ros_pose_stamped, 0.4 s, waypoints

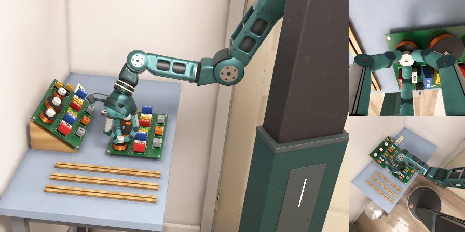R 194 423 51, -1 -1 -100, 49 -87 1, 19, tips 0 -18 151, 15 9 152, -15 9 152. Base. Camera -1089 795 949, 79 -33 -52, -35 -93 7
pose: {position: {x: 0.1945, y: 0.4229, z: 0.0513}, orientation: {x: 0.968, y: 0.251, z: -0.004, w: 0.005}}
gripper: {position: 0.0192}
thumb: {thumb_x: 0.0000, thumb_y: -0.0184, thumb_z: 0.1514}
index: {index_x: 0.0152, index_y: 0.0088, index_z: 0.1519}
middle: {middle_x: -0.0153, middle_y: 0.0088, middle_z: 0.1515}
base: {forward: 0.0000, left: 0.0000, turn_left: 0.000}

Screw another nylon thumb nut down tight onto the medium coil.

pose: {position: {x: 0.1945, y: 0.4238, z: 0.0517}, orientation: {x: 1.000, y: 0.008, z: -0.001, w: 0.001}}
gripper: {position: 0.0234}
thumb: {thumb_x: 0.0000, thumb_y: -0.0207, thumb_z: 0.1514}
index: {index_x: 0.0165, index_y: 0.0095, index_z: 0.1521}
middle: {middle_x: -0.0178, middle_y: 0.0104, middle_z: 0.1518}
base: {forward: 0.0002, left: 0.0000, turn_left: 0.001}
